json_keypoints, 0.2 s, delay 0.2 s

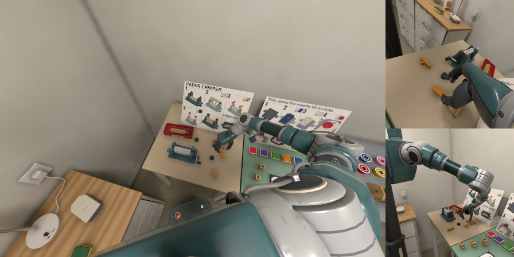R 361 -285 68, -21 5 -98, 10 99 3, 42, tips 15 18 124, 24 75 125, 7 75 125, -10 41 66, -21 39 59. Base. Head -17 57. Camera 119 -27 779, 52 -15 -84, -29 -96 0
{"arm": {"points": [386.3, -291.1, 185.4, 357.6, -316.0, 67.5, 364.0, -254.6, 69.2], "thumb": [15.2, 18.5, 124.4], "index": [24.2, 75.3, 125.5], "middle": [6.6, 75.2, 125.2], "ring": [-9.7, 40.5, 66.0], "little": [-21.4, 38.9, 59.3]}, "base": [0.0, 0.0, 0.000], "head": [-0.294, 1.000]}

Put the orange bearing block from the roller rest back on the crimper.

{"arm": {"points": [385.9, -294.7, 171.7, 356.0, -319.4, 54.0, 363.9, -258.2, 55.3], "thumb": [15.3, 17.8, 124.4], "index": [24.1, 75.4, 125.4], "ring": [-9.7, 40.6, 66.2], "little": [-20.8, 39.1, 58.6]}, "base": [0.2, 0.0, 0.000]}
